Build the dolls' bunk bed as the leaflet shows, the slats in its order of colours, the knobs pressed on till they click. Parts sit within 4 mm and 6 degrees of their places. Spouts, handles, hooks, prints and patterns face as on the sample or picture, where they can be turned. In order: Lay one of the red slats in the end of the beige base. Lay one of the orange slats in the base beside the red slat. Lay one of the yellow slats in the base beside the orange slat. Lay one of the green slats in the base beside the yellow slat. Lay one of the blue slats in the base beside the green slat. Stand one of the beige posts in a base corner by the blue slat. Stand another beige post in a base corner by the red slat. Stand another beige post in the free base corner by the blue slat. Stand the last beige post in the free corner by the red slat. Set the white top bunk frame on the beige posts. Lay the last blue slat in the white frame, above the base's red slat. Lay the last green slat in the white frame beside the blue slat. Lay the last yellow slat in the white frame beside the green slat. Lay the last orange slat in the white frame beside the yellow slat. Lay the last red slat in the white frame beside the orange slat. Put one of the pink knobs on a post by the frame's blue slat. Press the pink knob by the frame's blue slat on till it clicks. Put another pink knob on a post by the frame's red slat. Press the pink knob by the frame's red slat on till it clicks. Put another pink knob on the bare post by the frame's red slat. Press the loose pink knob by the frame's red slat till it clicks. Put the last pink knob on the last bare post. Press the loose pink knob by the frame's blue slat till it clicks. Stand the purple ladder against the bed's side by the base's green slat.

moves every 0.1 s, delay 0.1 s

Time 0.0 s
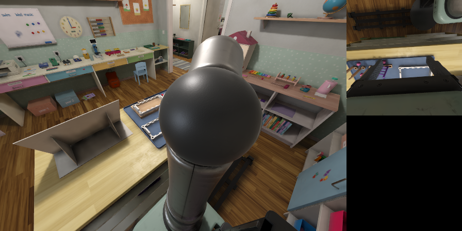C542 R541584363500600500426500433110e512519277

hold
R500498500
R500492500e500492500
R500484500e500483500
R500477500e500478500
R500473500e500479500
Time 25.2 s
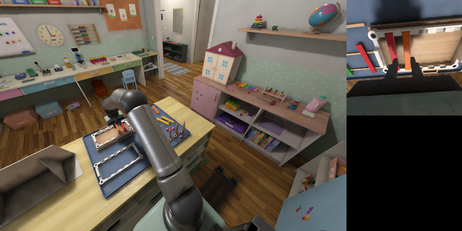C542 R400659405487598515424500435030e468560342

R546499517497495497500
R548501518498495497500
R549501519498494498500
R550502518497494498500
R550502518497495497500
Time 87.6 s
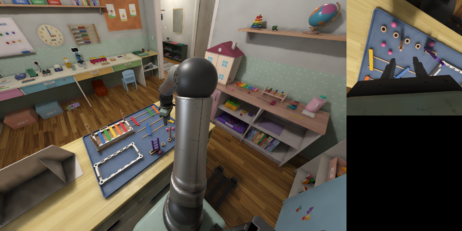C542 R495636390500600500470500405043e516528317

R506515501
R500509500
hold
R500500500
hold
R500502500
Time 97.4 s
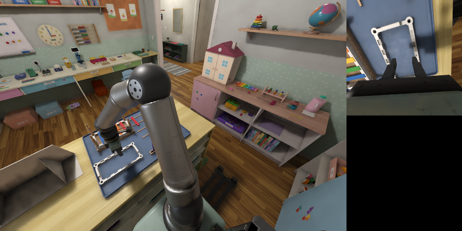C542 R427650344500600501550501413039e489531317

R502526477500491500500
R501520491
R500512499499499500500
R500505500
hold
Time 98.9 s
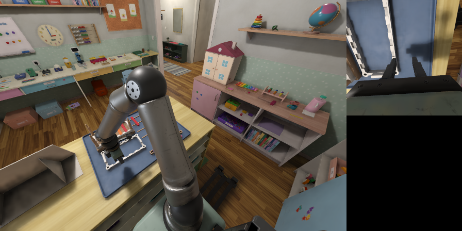C542 R427658337500600500563500422039e487534321

R499512510
R500512503
R500508500
R500503500
hold
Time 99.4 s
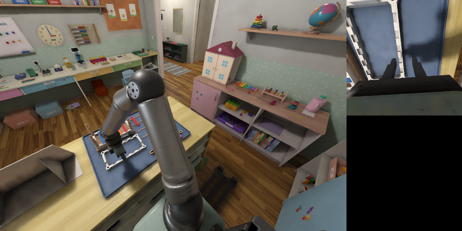C542 R427663344500600500562500422039e485537326

hold
R499507501
R499516502
R499525502
R499529501
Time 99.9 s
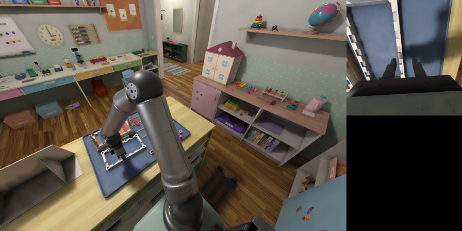C542 R427666345500600500562500422039e483539328

R499526500
R500519500
R501510500
hold
hold
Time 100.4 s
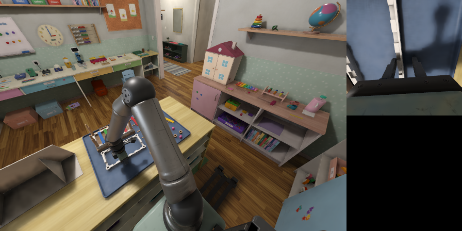C542 R426678345500600500562500422039e477545332

R500499500500500500461
hold
R500500500
hold
R500499500
R500492500
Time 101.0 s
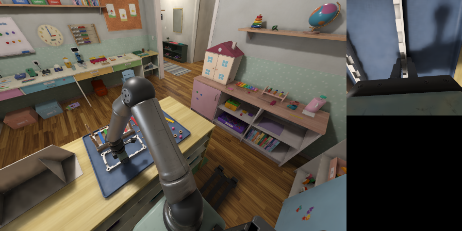C542 R426678345500600500562500422013e477545332

R500483500
R500469501
R499457502
R498449503
R497447503
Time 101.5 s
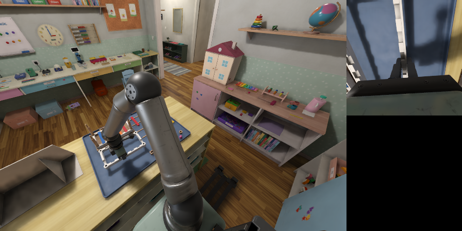C542 R426665345500600500562500422013e484539327

R495447506
R493449510
R489457516
R485467522500499500500
R479477531
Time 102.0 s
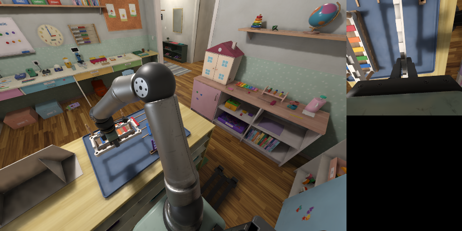C542 R423638350500600500562500422013e492531318

R474484538
R471487541500499500500
R471489541
R472493541501499501500
R474499538
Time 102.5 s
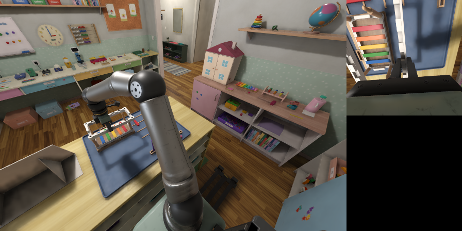C542 R411628368501600499563499423013e484540330

R479509530
R485518522501500500500
R491520512
R497517504
R500509500
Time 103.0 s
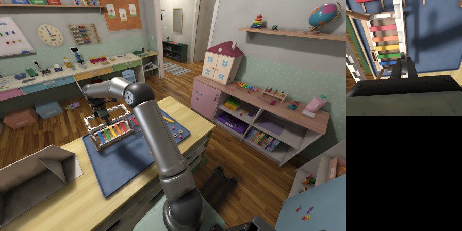C542 R399634384501600499564499423013e474553339

hold
hold
hold
R500501500
R500503500501500501500
R500504500
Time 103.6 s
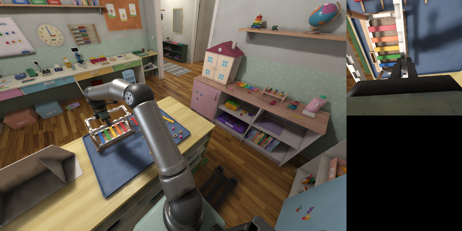C542 R399637384500600500564500423013e474554340

R500504500
R500505501
R500505500
R500506500
R500507500
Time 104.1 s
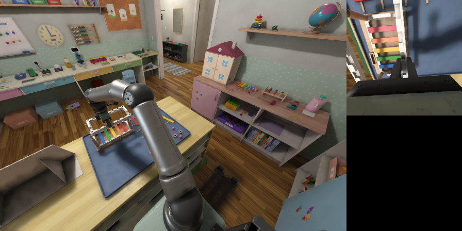C542 R399639385500600501564501423013e474554340

R500507500e503504506
R499506500
R500506500
R500507500
R500507500
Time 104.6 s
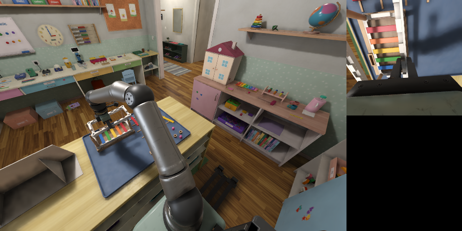C542 R399642385501600501564501423013e474555341

R500507500
R500507500
R500507500
R499507499
R499507499
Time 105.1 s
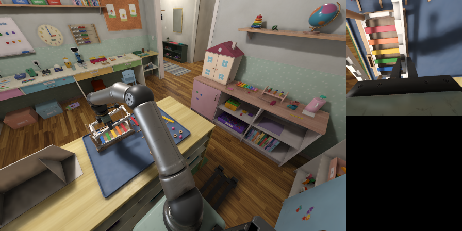C542 R399644385501600501564501423014e473556342

R500506500
R500504500
hold
hold
R499495500
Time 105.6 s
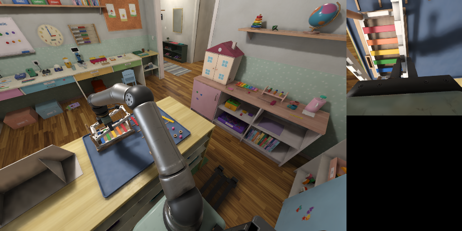C542 R399646385501600501564501423013e473557342

R499488500
R501481501
R501479500
R500478500
R499478500
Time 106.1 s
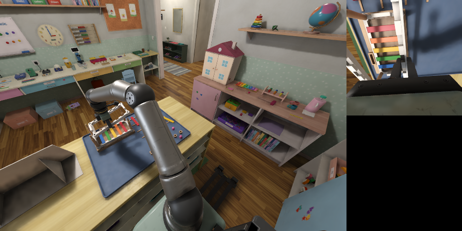C542 R399639384499600500564500423013e475555341

R499482499
R499487498499500502500
R496492497496500506500
R494496495493500509500
R492499493491500510500
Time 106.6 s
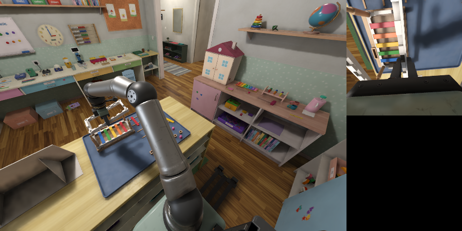C542 R398631383494600496564501423013e477552340

R492500493491500510500
R494503495494500508500
R497507498497500505500
R499511499
R500512500
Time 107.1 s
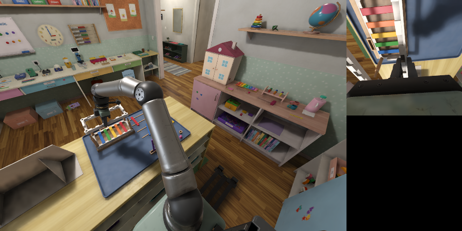C542 R395633381481597484564501423013e482554345

R500508500
hold
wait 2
R500501500
R500502500
R500504501
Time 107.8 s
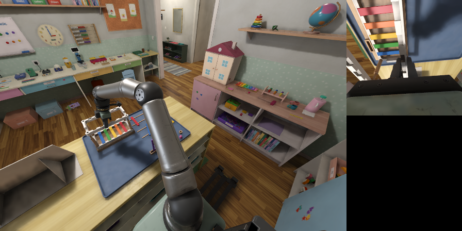C542 R395636381480597484564501423013e481555345

R500505501
R500505500
R500504500
R500504500
R500505500
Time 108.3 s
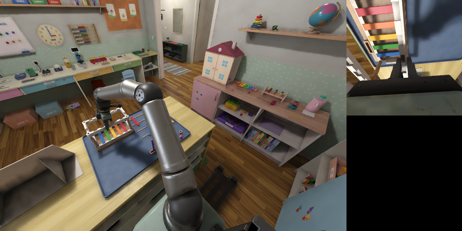C542 R395639381480597484564501423013e481556346

R500505500
R500505500
R500505500
R500504500
R500504500
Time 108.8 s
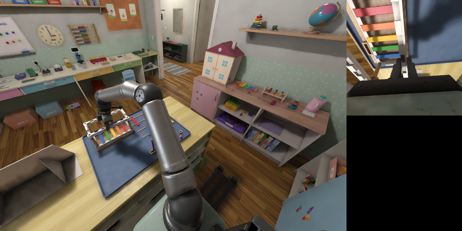C542 R395642381480597484564501423013e481557347

R500505500
R500505500
R500505500
R500505500
R500505500
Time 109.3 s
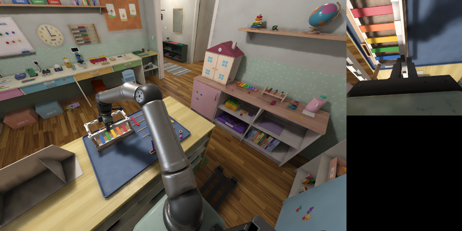C542 R395645381480597484564501423013e480558347

R500504500
hold
hold
R500500500
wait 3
R500500500500500500517
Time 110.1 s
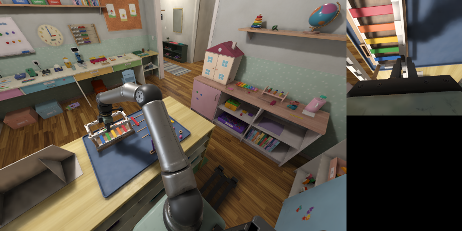C542 R395646381480597484564501423013e480559348

hold
hold
hold
R500498500
R500491500
R502483502500501500500
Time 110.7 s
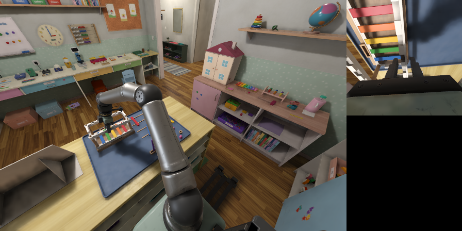C542 R395646381480597484564501423030e480558347

R506477504500505499500
R511476506500510499500
R516482509501515499500
R520489511501518498500
R520493512501520497500
